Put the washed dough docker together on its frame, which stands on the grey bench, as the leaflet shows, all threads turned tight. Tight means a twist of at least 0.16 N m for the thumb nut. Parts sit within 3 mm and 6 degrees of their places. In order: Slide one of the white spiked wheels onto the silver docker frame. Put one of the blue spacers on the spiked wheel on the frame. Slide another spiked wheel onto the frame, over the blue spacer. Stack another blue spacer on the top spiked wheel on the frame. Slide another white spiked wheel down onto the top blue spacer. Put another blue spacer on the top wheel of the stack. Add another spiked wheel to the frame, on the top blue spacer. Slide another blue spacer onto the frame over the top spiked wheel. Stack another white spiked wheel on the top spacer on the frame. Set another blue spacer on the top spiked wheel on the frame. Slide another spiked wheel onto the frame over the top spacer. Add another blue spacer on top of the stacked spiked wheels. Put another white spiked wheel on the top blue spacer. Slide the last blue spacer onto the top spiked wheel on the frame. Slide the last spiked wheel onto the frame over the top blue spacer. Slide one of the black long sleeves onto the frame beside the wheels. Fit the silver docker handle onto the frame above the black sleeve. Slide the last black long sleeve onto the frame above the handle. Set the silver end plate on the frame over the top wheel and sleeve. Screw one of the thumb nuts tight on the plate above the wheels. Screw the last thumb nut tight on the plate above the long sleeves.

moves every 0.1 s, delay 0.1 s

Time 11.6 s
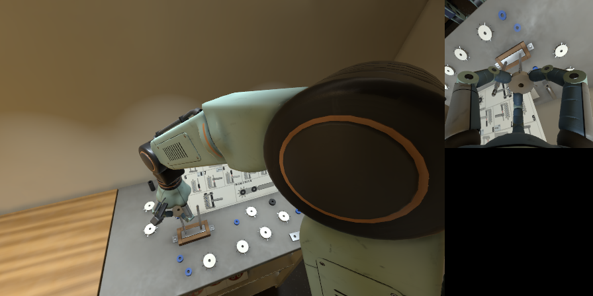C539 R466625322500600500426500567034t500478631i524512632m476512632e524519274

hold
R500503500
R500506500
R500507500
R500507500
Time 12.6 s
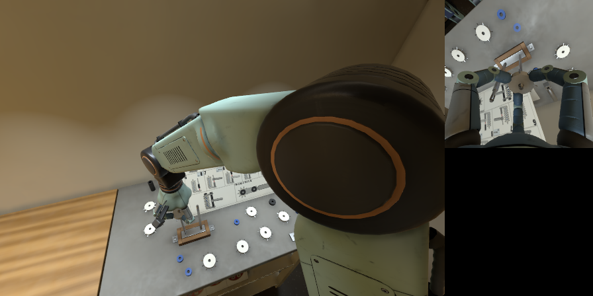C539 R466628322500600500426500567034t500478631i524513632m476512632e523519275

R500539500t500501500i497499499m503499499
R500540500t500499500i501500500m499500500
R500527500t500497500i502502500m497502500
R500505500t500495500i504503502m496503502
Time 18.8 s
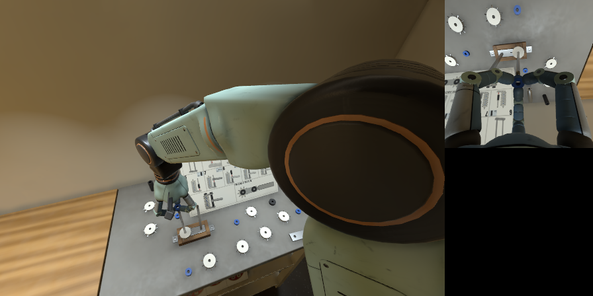C539 R465621322500600500405500531016t500483631i513507632m486507631e524518273

R500512500
R500512500
R501511500
R500507500
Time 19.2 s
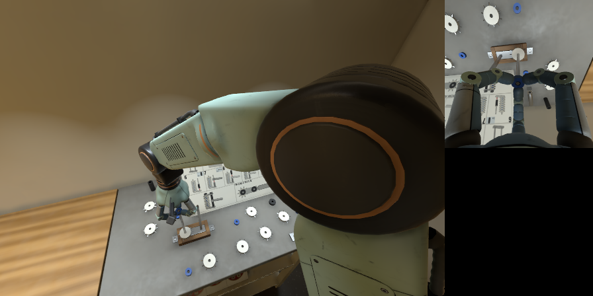C539 R465627322500600500405500531016t500483631i513507632m486507631e522519275

R500502500
hold
hold
R500519500t500507496i490493492m510494493
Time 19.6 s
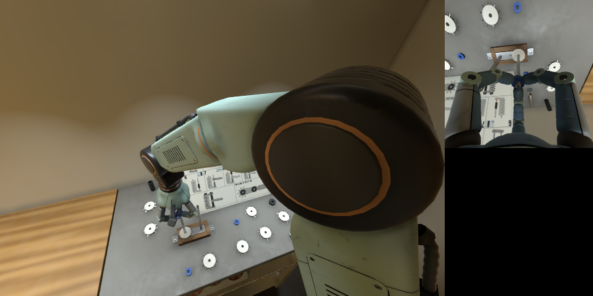C539 R465628322500600500405500531016t500483631i513507632m486507631e522520276

R500537500t500502499i496497498m504498498
R500539500t500499500i501500500m499500500
R500526500t500497500i503502500m497502500
R500506500t500495500i504503500m496503500
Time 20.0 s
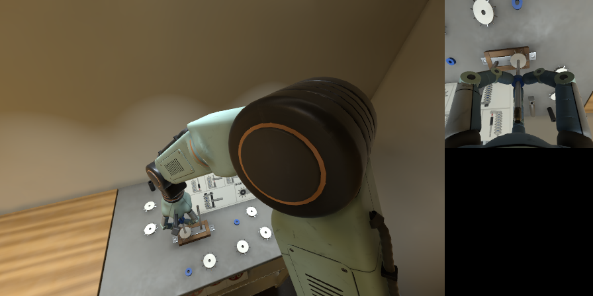C539 R465641322500600500405500531018t500481632i515507632m485507632e518523280

R500487500t500484502i516510502m484510502
R500470500t500482510i524514514m477514515
R500461499t500473514i522513512m478513513
R500454500i514508509
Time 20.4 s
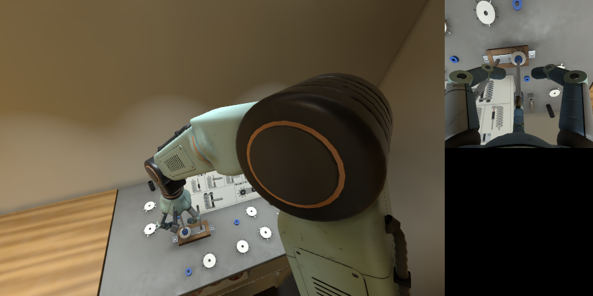C539 R465634322500600500405499531057t500465638i532518641m468518641e519522278

R500455498500498500500i508505503m492505503
R500472485500485500500t500496502i505503502
R501495470500473499500t500499500
R506514463500472499500
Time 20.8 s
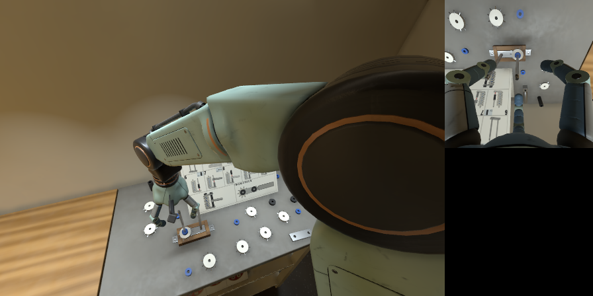C539 R465619318499600500401499517085t500449647i544525646m457525646e526517272

R513525463500477500500
R521531469
R527534475500501500500
R531536484500513500500
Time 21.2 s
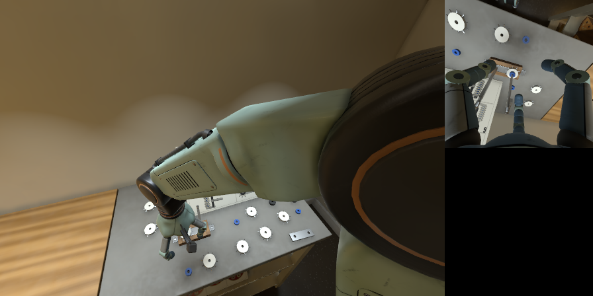C539 R471631303500600501400500491086t500449647i544525647m456525646e529515267

R531538492499519500500
R529538497499521500500
R525535499499521500500
R520531500500518499500
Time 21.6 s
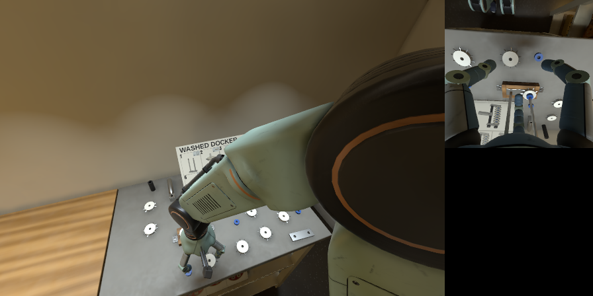C539 R484647300499600500402499518086t500449647i544525647m456525646e529516269

R515528500500513499500
R508522500500507500500
R503516501500503500500
R501508501
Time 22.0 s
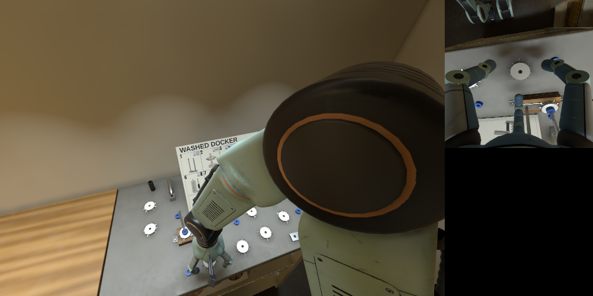C539 R489658300500600500406500534086t500449647i544525647m456525646e524519275

R500503500
hold
hold
hold
R499512500t500511496i489494495m511494494
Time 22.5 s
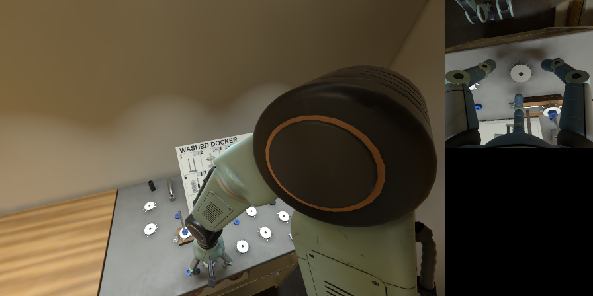C539 R490659300500600500406500534086t500449647i544525647m456525646e522520276

R499522499t500512494i489494494
R499520499t500512493i489494492m511494491
R500512500t500511491i489494489m511494490
R501508500t500512491i489494492m510494492
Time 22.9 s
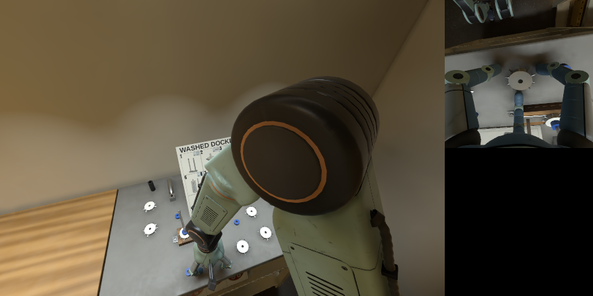C539 R489666300500600500406500534062t500460641i534519641m467519640e518523280

R499508501t500511494i490495495m509495496
Ri492495499m508495499
Rt500503500i499500500m501500500
Rt500503500m500502500
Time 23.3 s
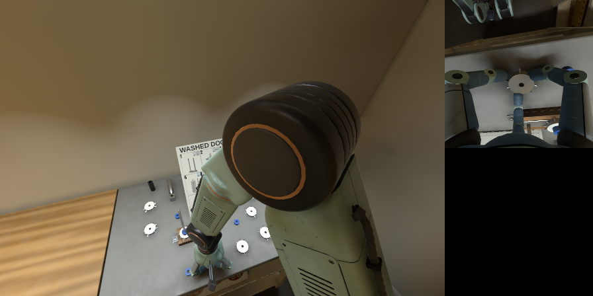C539 R489668300500600500406500534039t500472633i525513633m476512633e516525282

Rt500505500
R500502500t500509500
R500502500t500501499i496500499m504500499
Rt500502498i492497497m508497497
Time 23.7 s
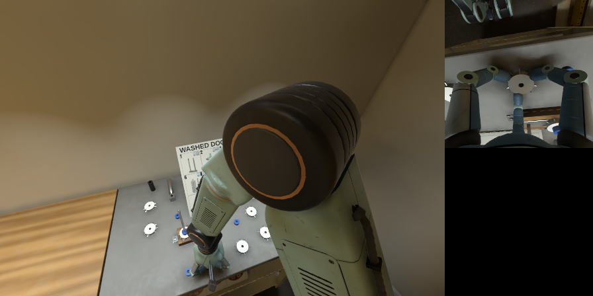C539 R489668300500600500406500534037t500477633i525513632m475513632e516525282

R500501500t500504496i488493494m512493494
R500494500i488494494m512494494
R499485501
R494472502500499500500
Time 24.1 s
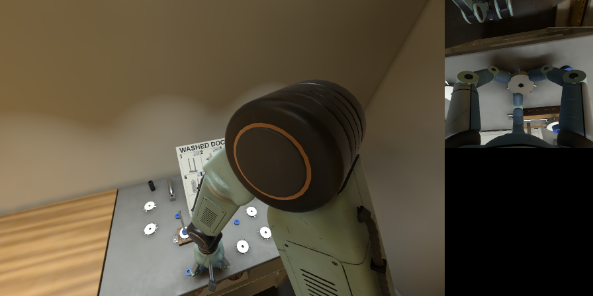C539 R489666300500600500406500534034t500477631i524512632m476512632e517524281

R489463503500498500500
R484457506500497500500
R479455509500496500500
R477454512
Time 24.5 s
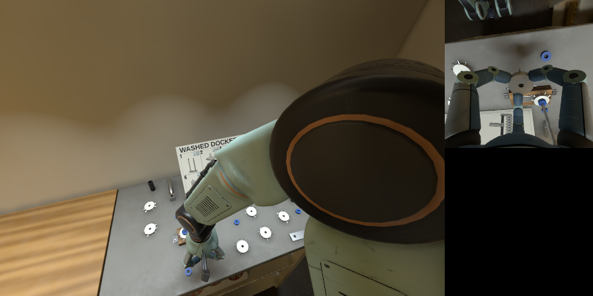C539 R484650302500600500405500531034t500477631i524512632m476512632e525518273

R478454514
R480455517500504500500
R482456520500508500500
R483458522500510500500
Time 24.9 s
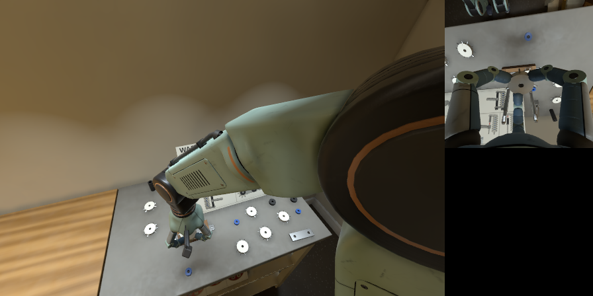C539 R474628310500600500406500535034t500477631i524512632m476512632e531515267

R484462523500510500500
R485469521500508500500
R487475518500507500500
R490482514500506500500
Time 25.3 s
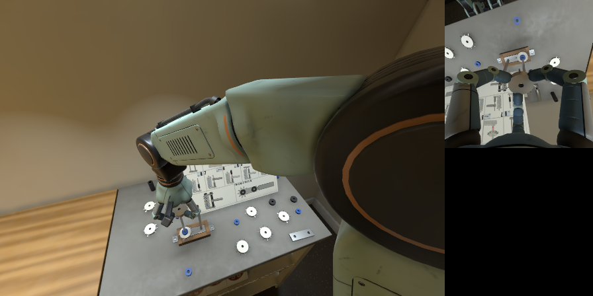C539 R468614318500600500411500546034t500477631i524512632m476512632e530515268

R493487510500504500500
R497493505
R499498502
hold
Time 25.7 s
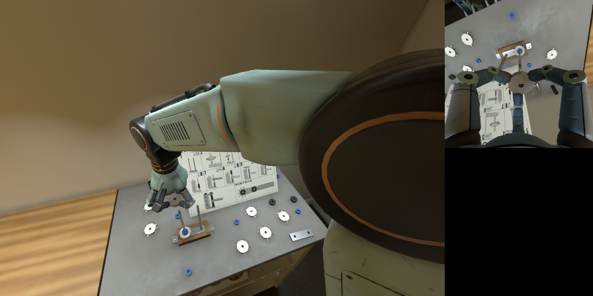C539 R466610321500600500413500550034t500477631i524512632m476512632e528516270

hold
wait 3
R500510500
R500519500
R500523501
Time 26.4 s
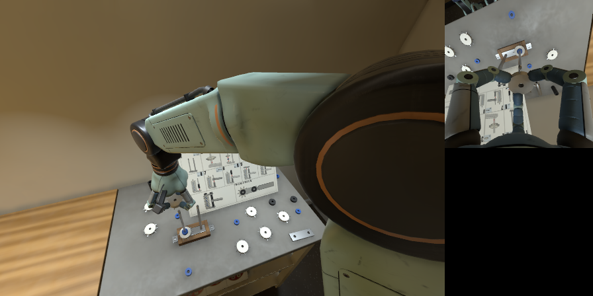C539 R466613321500600500413500550034t500477631i524512632m476512632e528516270

R501522501
R501519500
R500516499
R500514500
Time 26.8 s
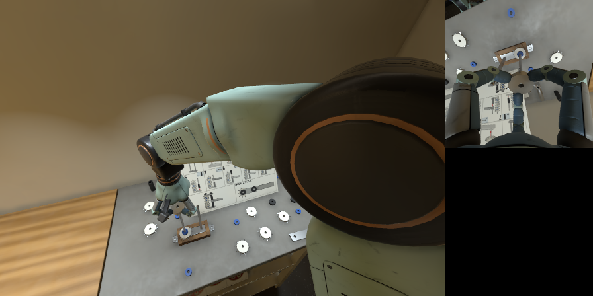C539 R466622322500600500413500550034t500477631i524512632m476512632e525518273

R500513500
R500512500
R500510500
R500506500
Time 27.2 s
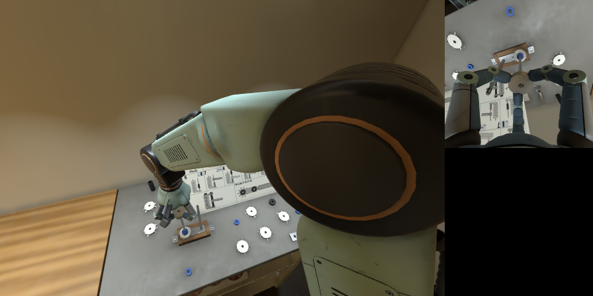C539 R466627321500600500413500550034t500477631i524512632m476512632e523519274

hold
hold
hold
R500520500t500502499i494498497m507498497
R500539500t500501500i499500500m501500500
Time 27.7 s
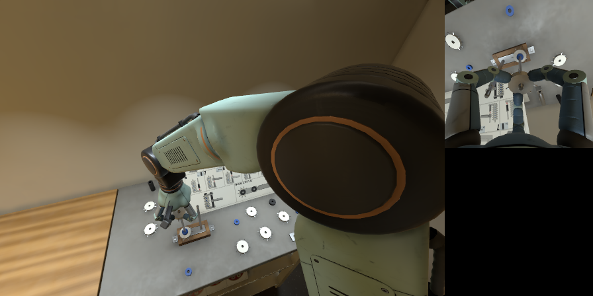C539 R466629322500600500413500550034t500477631i524512632m476512632e521520276

R500539500t500498500i502501500m498501500
R500526500t500496500i503502500m496502500
R500505500t500495500i504502501m496502501
R500485500
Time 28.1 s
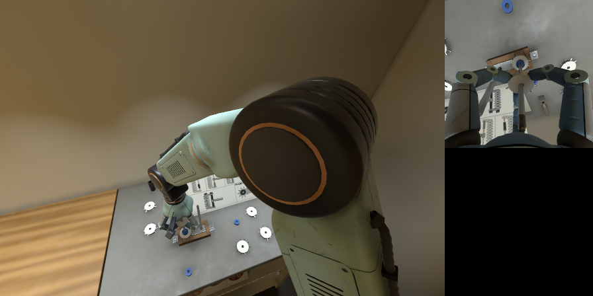C539 R466642321500600500413500550039t500475632i526513632m474513632e517523280

R500468500t500496500i501501500m499501500
R500458500t500496501i500501500m500501500
R499451501
R497455505500499500500i500501500m500501500
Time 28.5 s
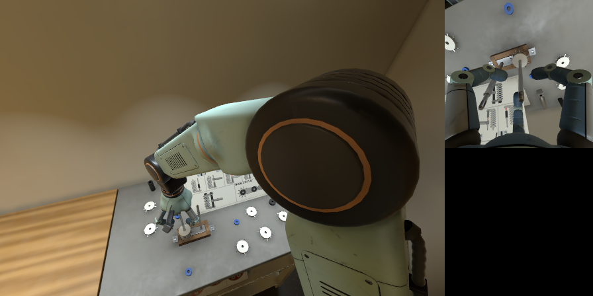C539 R466631322500600500413500550046t500470632i528514633m472515633e522520276

R490483518500496500500i500501500m500501500
R483514531499494499500
R479536532499495499500
R480544525
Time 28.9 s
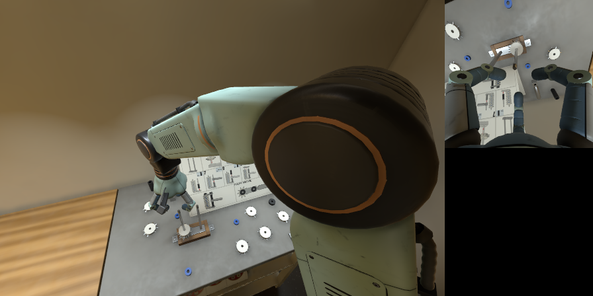C539 R462623329500600500411500546047t500468633i528515633m472516633e520521278

R485547518501499500500
R488550515
R491549513501499501500
R493547511501498501500
